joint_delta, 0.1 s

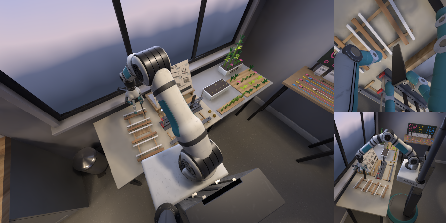R joints -13 46 88 0 46 102, 646 137 256, 0 0 -100, 2 -100 0, 57, tips 0 -35 145, 102 -33 138, 23 30 146, -22 29 146, -102 -33 138. Torso joints 861. Base. Camera 8 159 1015, 50 -23 -83, -41 -91 0

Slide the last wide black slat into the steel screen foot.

R500498502500500497496t500502500i500500500m497498499r502499499l500500500 B500500500
